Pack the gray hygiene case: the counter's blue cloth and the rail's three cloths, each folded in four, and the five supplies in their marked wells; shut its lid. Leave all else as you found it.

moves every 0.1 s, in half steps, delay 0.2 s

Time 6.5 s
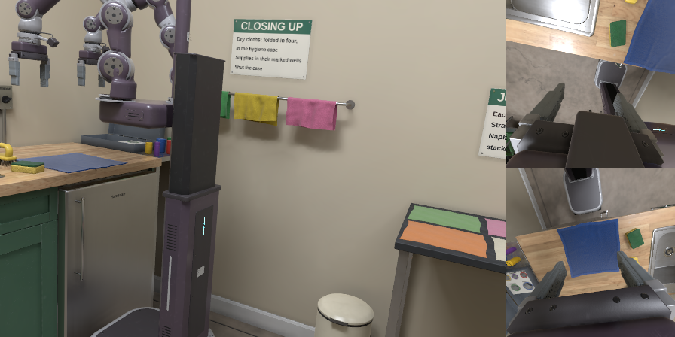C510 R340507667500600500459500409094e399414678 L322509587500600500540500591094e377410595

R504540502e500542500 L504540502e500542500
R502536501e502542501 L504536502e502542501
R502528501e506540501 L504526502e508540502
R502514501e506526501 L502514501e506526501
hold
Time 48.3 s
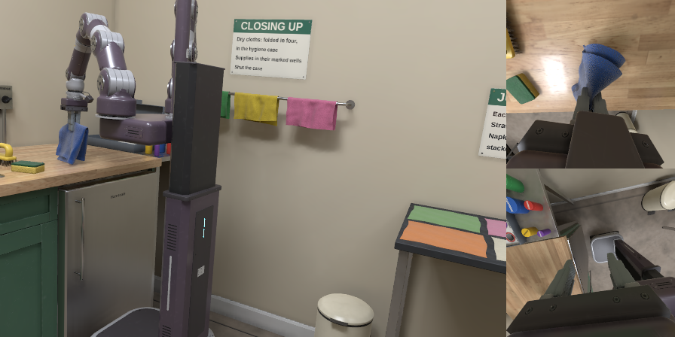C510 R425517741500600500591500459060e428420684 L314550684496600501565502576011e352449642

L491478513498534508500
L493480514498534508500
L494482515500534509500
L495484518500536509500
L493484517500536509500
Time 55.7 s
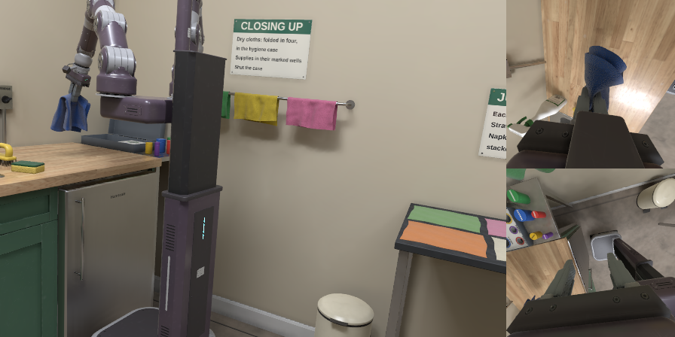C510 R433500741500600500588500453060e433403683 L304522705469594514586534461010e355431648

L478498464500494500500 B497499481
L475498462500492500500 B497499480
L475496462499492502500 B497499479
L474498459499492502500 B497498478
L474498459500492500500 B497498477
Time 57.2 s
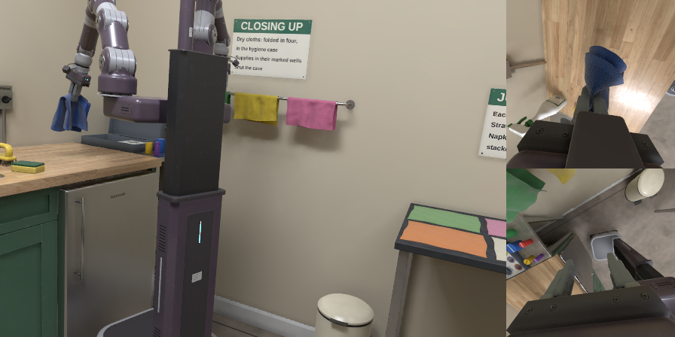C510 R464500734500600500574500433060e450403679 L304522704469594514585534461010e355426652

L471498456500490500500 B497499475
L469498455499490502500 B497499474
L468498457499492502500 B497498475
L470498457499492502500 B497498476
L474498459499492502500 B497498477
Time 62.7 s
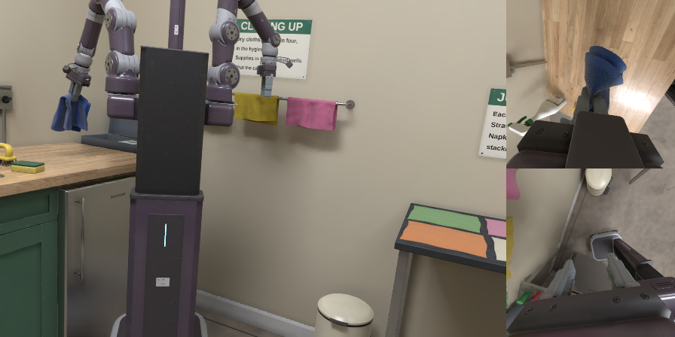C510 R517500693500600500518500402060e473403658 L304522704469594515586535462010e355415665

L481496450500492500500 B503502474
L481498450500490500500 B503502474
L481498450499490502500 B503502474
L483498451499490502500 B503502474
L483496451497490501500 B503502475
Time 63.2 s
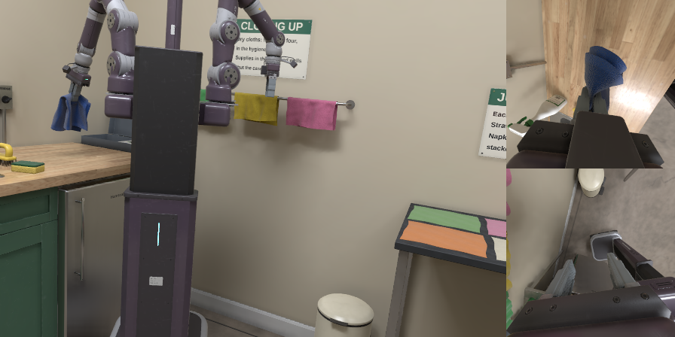C510 R521500686500600500508500400060e473403655 L304522704469594515586534461010e355414668

L482496452497490501500 B503502476
L482498452499492502500 B502502476
L484498453500492500500 B502502476
L483498455500492500500 B502502477
L482498457499492502500 B503502478
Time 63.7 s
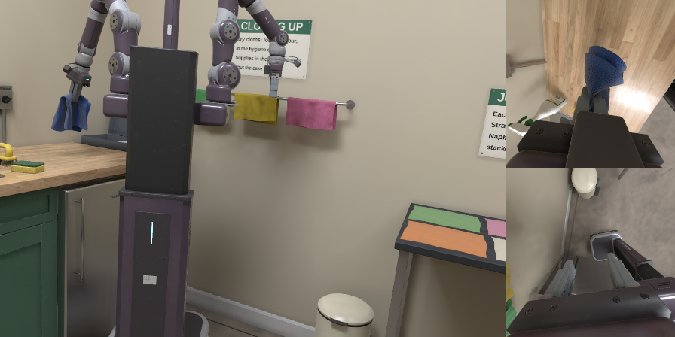C510 R524500679500600500499500400060e474403653 L304522704469594514585535461010e356412671

L484498458499492502500 B503502478
L485498460499492502500 B503502479
L485498463499494502500 B502501480
L488498462500494500500 B502501481
L488496462500494500500 B502501482
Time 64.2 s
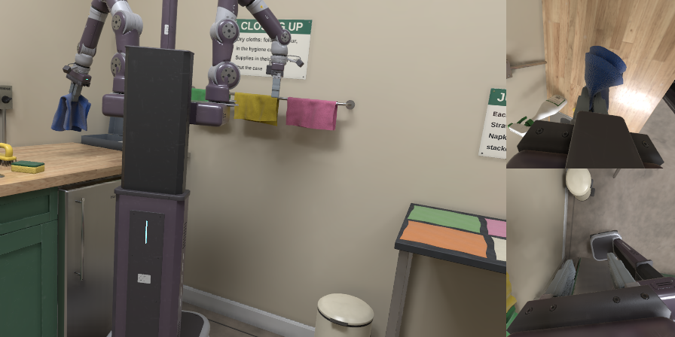C510 R526500672500600500491500400060e474403650 L304522705468594514585535461010e356412674

L487496464499494502500 B502502483
L485498468499494502500 B502502483
L488498471497494501500 B502501484
L489498474498494499500 B501501486
L491496475500496500500 B501501487
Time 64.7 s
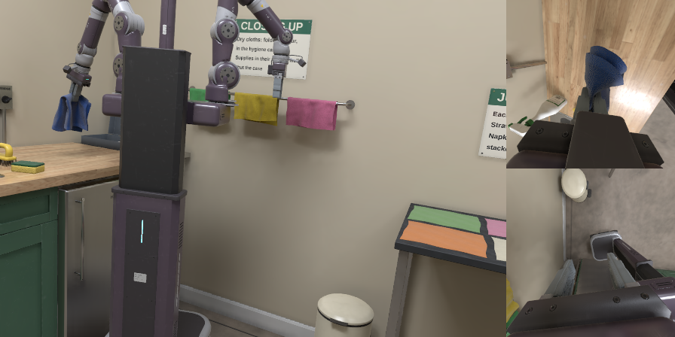C510 R527500667500600500485500401060e474403648 L304522705469594515585535461010e356411677

L492496476499496502500 B501501488
L491498477499496502500 B502501489
L492498480 B501501491
L492498485500498500500 B501501492
L496498487 B501500493
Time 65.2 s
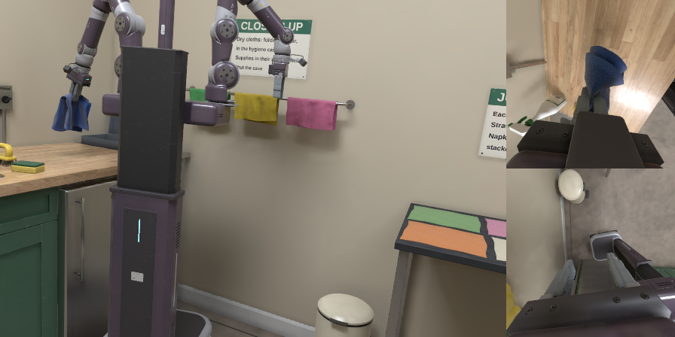C510 R528500663500600500481500402060e474403647 L304522705469594514586534461010e356410678

L498498487499498502500 B501500494
L498498490 B500500495
L498498495 B500501497
L497498496 B500501498
hold
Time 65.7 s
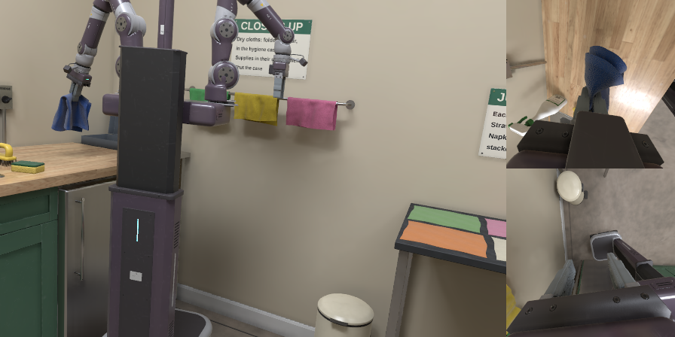C510 R529500661500600500478500402060e474403646 L304522705468594514585534461010e357410679

hold
hold
L503498499
hold
hold
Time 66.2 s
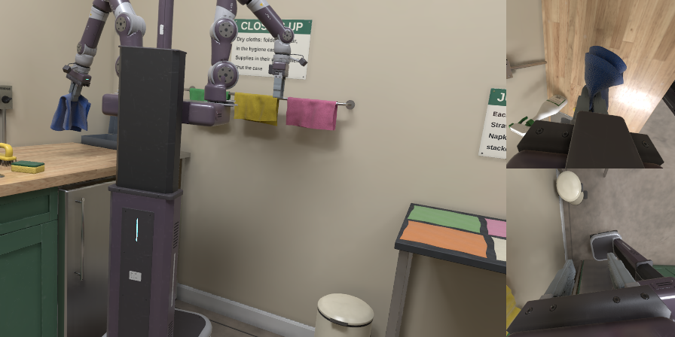C510 R528500661500600500478500402060e473403646 L304522705469594514585534461010e357410679

hold
hold
B507500498
B518500495
B532499491
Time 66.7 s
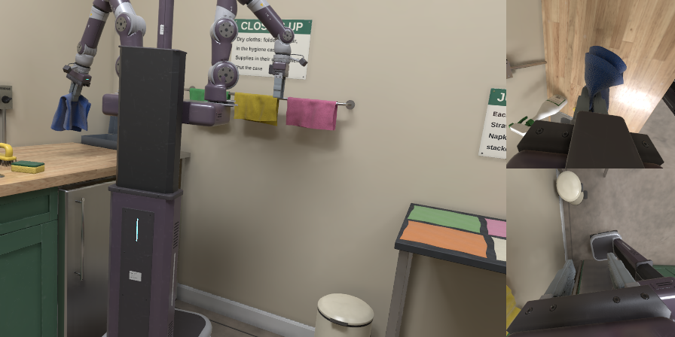C510 R528500661500600500478500402060e474403647 L304522705469594514585534461010e357410680

B544498488
B555498485
B561498483
B565498482
B566497482
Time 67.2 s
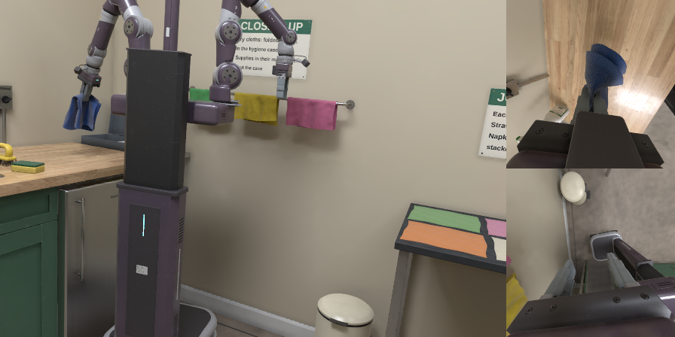C510 R534500677500600500474500403060e480403667 L312522730469594515584534457010e365410706

B564498482
B558498483
B551498485
B541498489
B528499492
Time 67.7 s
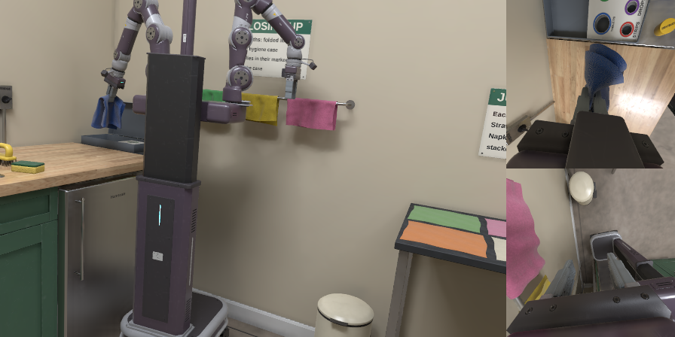C510 R545500702500600500468500405060e490403694 L326522769470594517581534452010e377410740

B515500496
hold
hold
hold
hold
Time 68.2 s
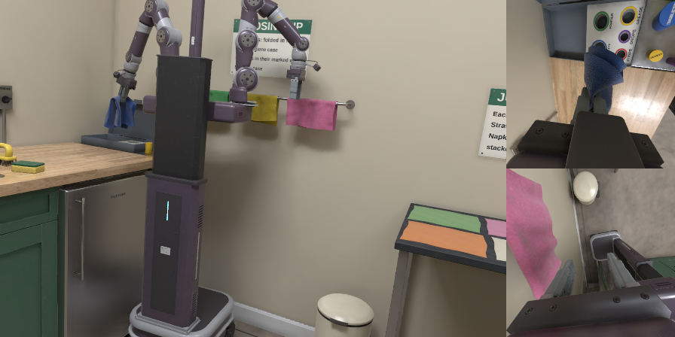C510 R548500709500600500466500406060e492403701 L332522780470594517580534450010e380410748

hold
hold
hold
hold
hold
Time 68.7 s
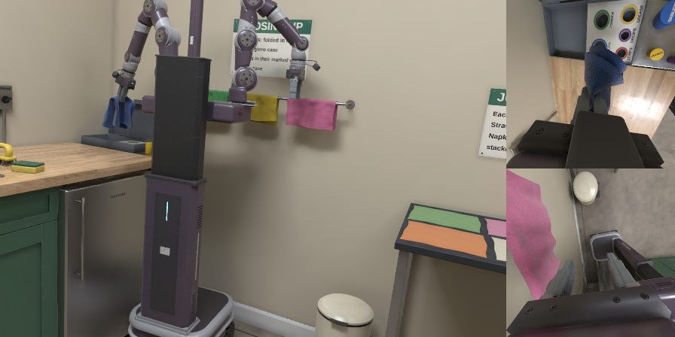C510 R549500709500600500466500406060e492403701 L331522780470594518580534450010e380410748

hold
hold
hold
hold
hold
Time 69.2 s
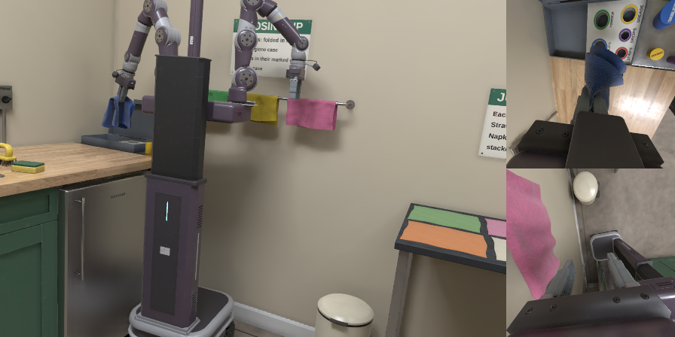C510 R548500709500600500466500406060e492403701 L331522780470594518580534450010e380410748

hold
hold
hold
hold
hold
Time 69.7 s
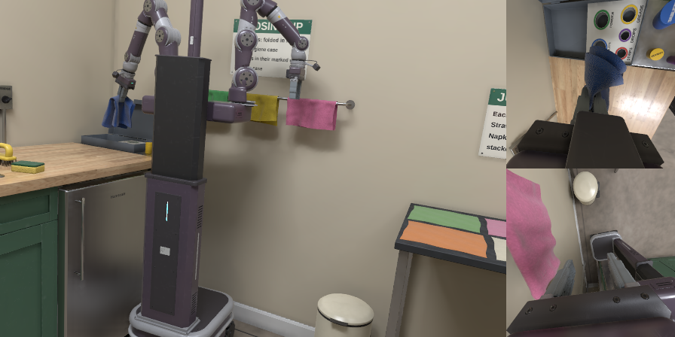C510 R548500709500600500466500406060e492403701 L331522780470594518580534450010e380410748

hold
hold
hold
hold
hold
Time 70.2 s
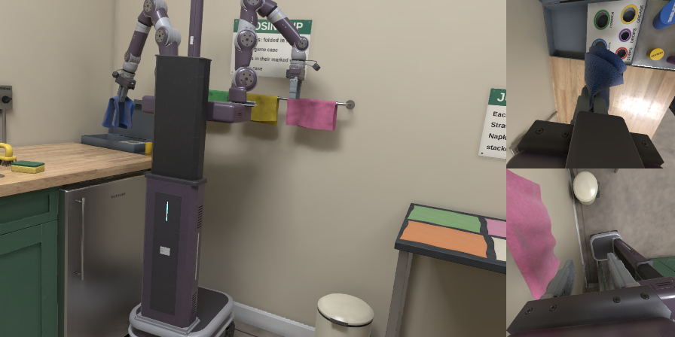C510 R548500709500600500466500406060e492403701 L331522780470594518580534450010e380410748

hold
hold
hold
hold
hold
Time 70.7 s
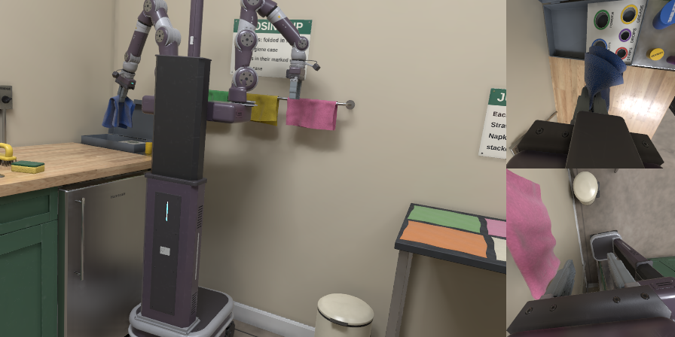C510 R548500709500600500466500406060e492403701 L331522780470594518580534450010e380410748

hold
L494500515501500503500
L486502531502500505500
L476504551504498509500
L468506562507496513500
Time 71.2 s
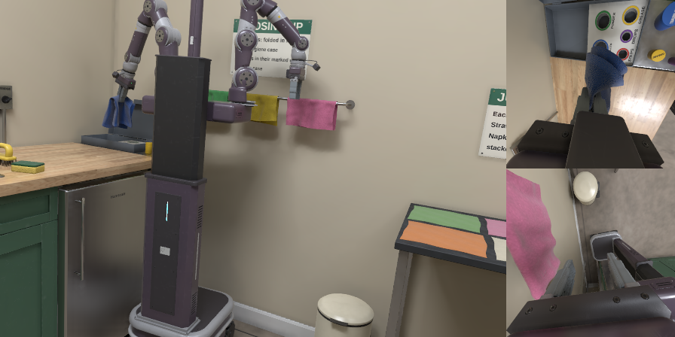C510 R548500709500600500466500406060e492403701 L330522783469593518580536451010e380412749

L462508568507496513500
L460508567507496513500
L459506566507496513500
L457506566508496515500
L454508562508496515500
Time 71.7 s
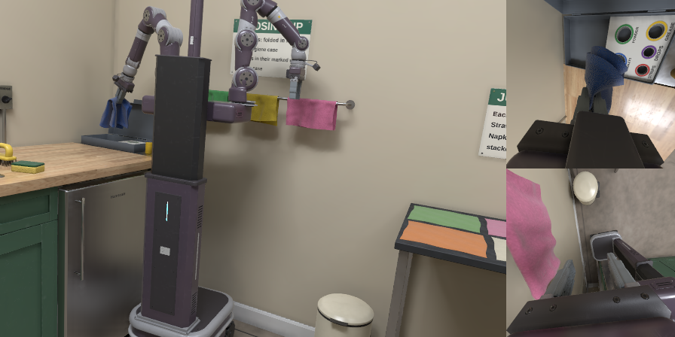C510 R548500709500600500466500406060e492403701 L320525800459589521578546456010e377422756

L453508559509496514500
L452508558509496514500
L450508557508496515500
L448508556508498515500
L447506558510498516500
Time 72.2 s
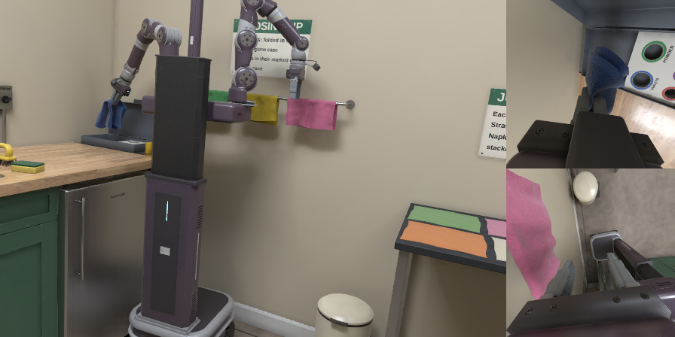C510 R548500709500600500466500406060e492403701 L308528815449583523573556462010e373434764

L445508557511498517500
L444510556511498517500
L443510554510498516500
L441512548510498516500
L439514543510500516500
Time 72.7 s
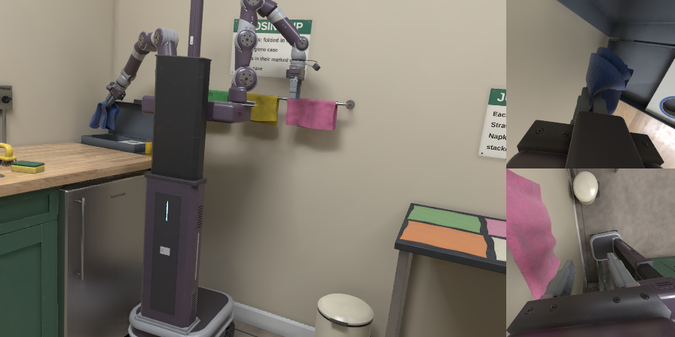C510 R548500709500600500466500406060e492403701 L294531830439574528566567468010e367449772

L439518536511500514500
L436522532509500514500
L439526527507500513500
L450524522505500512500
L465516516504500509500
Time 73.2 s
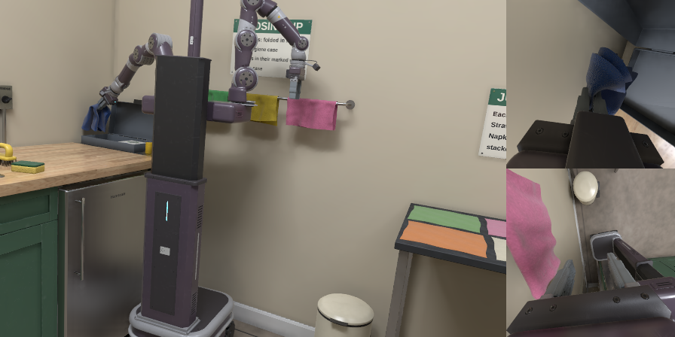C510 R548500709500600500466500406060e492403701 L278538839431565532559576473010e359466778

L480506508
hold
L501496498
hold
hold
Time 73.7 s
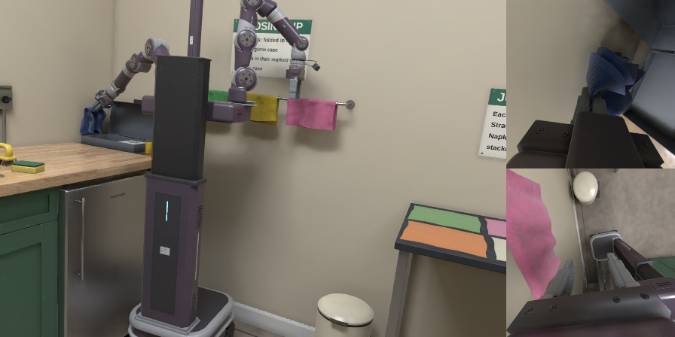C510 R548500709500600500466500406060e492403701 L273540842429562533556578474010e357472779

hold
hold
hold
L501496498501498503500
hold
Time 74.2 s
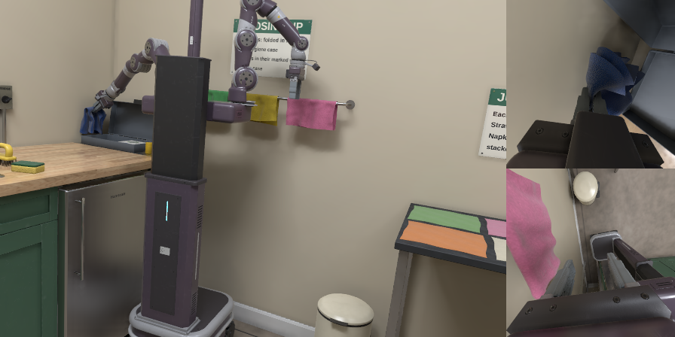C510 R548500709500600500466500406060e492403701 L273540842429562533556578474010e357472779

hold
L503496499502500501500
hold
L501496498
hold
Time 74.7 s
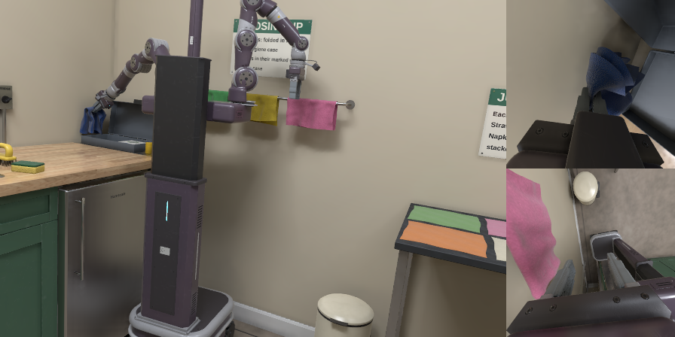C510 R548500709500600500466500406060e492403701 L273540842428562533556579475010e357472779

hold
hold
hold
hold
hold
hold
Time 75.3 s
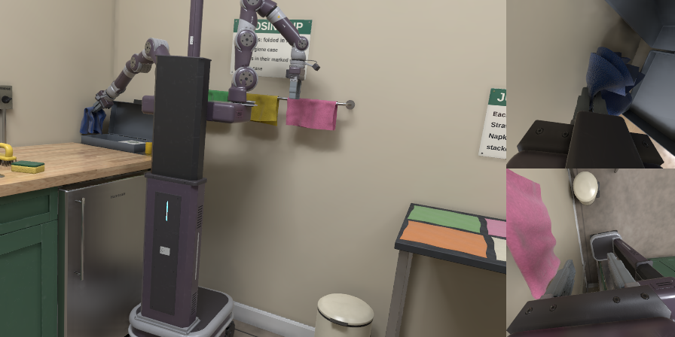C510 R548500709500600500466500406060e492403701 L273540842428562533556579475010e357472779

hold
hold
hold
L494496503
L487498507500500500500
L483500507499500497500
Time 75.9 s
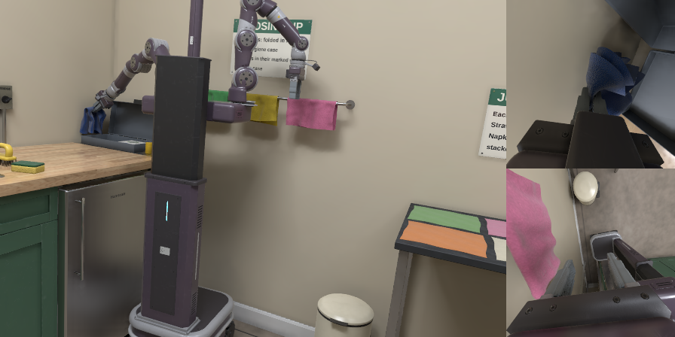C510 R548500709500600500466500406060e492403701 L273540842428562533556579474010e357473779

L484504505498500495500
L489508503
L497514501499500497500
L501524498499500497500
L501528498499500497500
